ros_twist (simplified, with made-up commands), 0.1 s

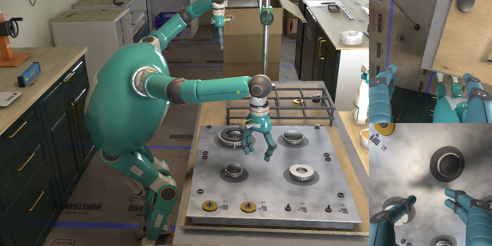R 406 -713 136, 0 0 -100, -59 81 0, 56, tips 0 -37 145, 12 36 146, -12 36 146. L 446 242 231, 0 1 -100, 0 -100 -1, 126, tips 0 75 145, 12 -74 147, -12 -74 147. Base. Camera 81 -1885 868, 7 89 -45, 99 -10 -5

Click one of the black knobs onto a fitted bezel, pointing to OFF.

right_twist: {linear: {x: 0.000, y: 0.000, z: 0.000}, angular: {x: 0.00, y: 0.00, z: 0.00}}
right_gripper: {position: 0.057}
right_thumb: {thumb_x: 0.000, thumb_y: 0.000, thumb_z: 0.000}
right_index: {index_x: 0.000, index_y: 0.000, index_z: 0.000}
right_middle: {middle_x: 0.000, middle_y: 0.000, middle_z: 0.000}
left_twist: {linear: {x: 0.000, y: 0.000, z: 0.000}, angular: {x: 0.00, y: 0.00, z: 0.00}}
left_gripper: {position: 0.126}
left_thumb: {thumb_x: 0.000, thumb_y: 0.000, thumb_z: 0.000}
left_index: {index_x: 0.000, index_y: 0.000, index_z: 0.000}
left_middle: {middle_x: 0.000, middle_y: 0.000, middle_z: 0.000}
cmd_vel: {linear: {x: -0.020, y: -0.050}, angular: {z: 0.38}}
